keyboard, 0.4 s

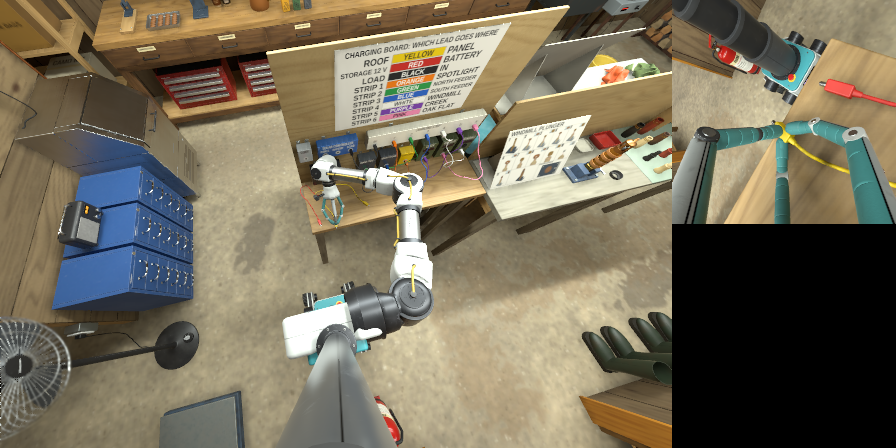R -5 1032 424, 13 79 -59, -17 61 78, 7, tips 0 -8 196, 10 3 198, -10 3 198. Base. Camera 1046, 0 93 37, 100 0 0

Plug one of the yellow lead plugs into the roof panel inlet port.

> r12 thumb 0 -1 0 middle 1 1 -1
